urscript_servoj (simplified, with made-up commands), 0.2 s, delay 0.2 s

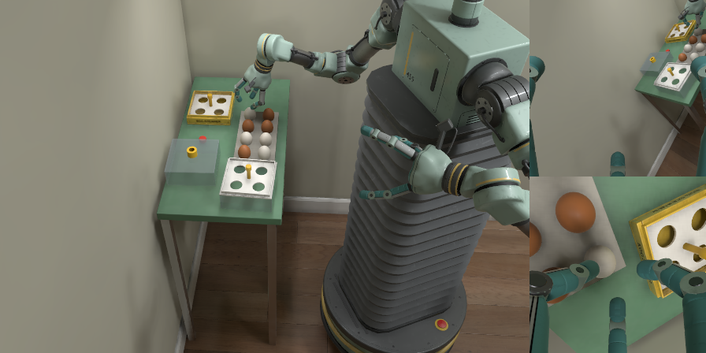R joints 2 33 19 110 69 -127 111, 399 -508 98, 28 -20 -94, 23 -93 27, 43, tips 0 -29 147, 25 15 147, -26 15 147. L joints -6 65 36 136 -79 63 -138, 366 249 483, 51 -83 -21, -86 -48 -17, 142, tips 0 82 147, 71 -41 147, -71 -41 147. Torso joints 482. Base. Camera 836 913 1217, -23 -67 -71, -94 34 -1
right: servoj([0.0324, 0.5735, 0.3320, 1.9256, 1.2083, -2.2094, 1.9342])
right: rq_move(178)
right: set_thumb([0.000, -0.029, 0.147])
right: set_index([0.025, 0.015, 0.147])
right: set_middle([-0.026, 0.015, 0.147])
left: servoj([-0.1059, 1.1270, 0.6203, 2.3770, -1.3865, 1.0955, -2.4058])
left: rq_move(0)
left: set_thumb([0.000, 0.082, 0.147])
left: set_index([0.071, -0.041, 0.147])
left: set_middle([-0.071, -0.041, 0.147])
set_torso([0.482])
set_base([0.000, 0.000, 0.0000])

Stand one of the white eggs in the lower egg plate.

right: servoj([0.0198, 0.5695, 0.3359, 1.9127, 1.2480, -2.2223, 1.9383])
right: set_thumb([0.000, -0.028, 0.147])
right: set_index([0.026, 0.015, 0.147])
